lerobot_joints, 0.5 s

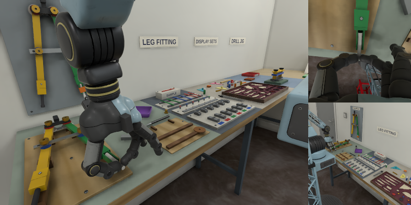R joints -93 50 -54 121 55 43 89, 418 393 38, 2 -10 -99, 7 -99 10, 2, tips 0 -15 158, 30 94 177, 0 10 160, -30 95 176. Torso joints 490. Camera 134 533 297, 71 -62 -33, -67 -74 -4
{"j1.pos": -93.0, "j2.pos": 50.4, "j3.pos": -54.3, "j4.pos": 120.9, "j5.pos": 54.8, "j6.pos": 43.4, "j7.pos": 88.6, "grip.pos": 1, "thumb_x.pos": 0.0, "thumb_y.pos": -15.2, "thumb_z.pos": 157.7, "index_x.pos": 30.3, "index_y.pos": 94.5, "index_z.pos": 176.6, "middle_x.pos": 0.0, "middle_y.pos": 9.7, "middle_z.pos": 160.3, "ring_x.pos": -30.3, "ring_y.pos": 95.2, "ring_z.pos": 176.3, "t1.pos": 490.4}

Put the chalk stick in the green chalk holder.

{"j1.pos": -92.3, "j2.pos": 50.7, "j3.pos": -54.0, "j4.pos": 120.6, "j5.pos": 54.9, "j6.pos": 43.2, "j7.pos": 88.2, "grip.pos": 0, "thumb_x.pos": 0.0, "thumb_y.pos": -10.9, "thumb_z.pos": 155.2, "index_x.pos": 30.3, "index_y.pos": 94.4, "index_z.pos": 176.7, "middle_x.pos": 0.0, "middle_y.pos": 1.8, "middle_z.pos": 156.1, "ring_x.pos": -30.3, "ring_y.pos": 94.8, "ring_z.pos": 176.5, "t1.pos": 490.4}
